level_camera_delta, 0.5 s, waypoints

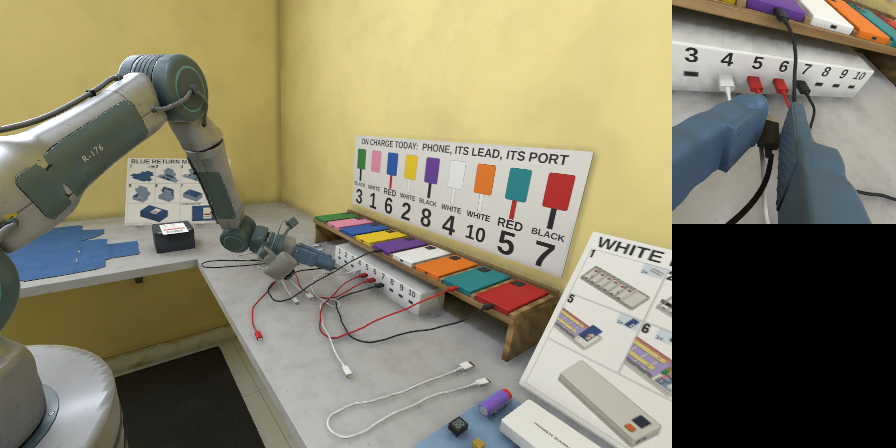R -4 350 812, 94 33 7, 10 -9 -99, 14. Base. Camera 426, 1 28 96, 100 -4 0

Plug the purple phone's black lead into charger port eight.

R583500426500482499494
